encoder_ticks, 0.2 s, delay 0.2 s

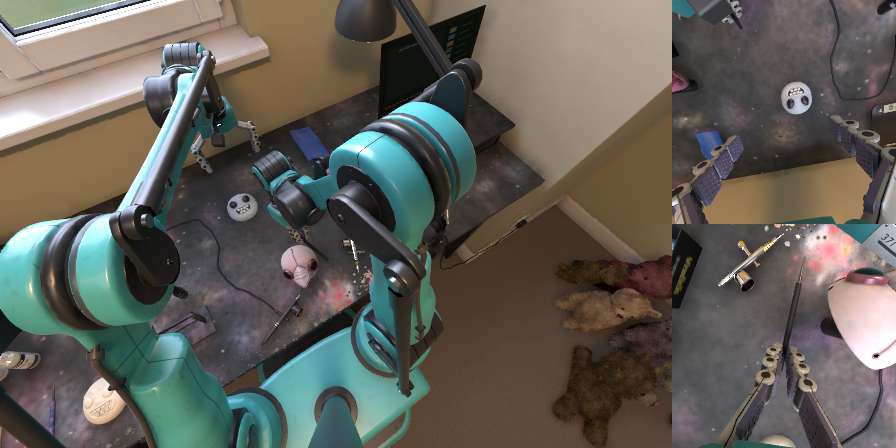R joints -9 16 145 -2 100 -9, 372 -133 65, -16 -5 -98, -30 95 0, 7. L joints -24 33 103 0 90 24, 589 -69 210, 0 0 -100, 0 100 0, 116. Torso joints 50. Camera 29 -35 788, 40 -25 -88, -53 -85 0
1948,2234,3699,2030,3182,1948,7,1776,2421,3225,2047,3072,2320,116,50

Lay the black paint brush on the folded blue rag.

1952,2231,3684,2029,3180,1950,0,1776,2421,3225,2047,3072,2320,116,50
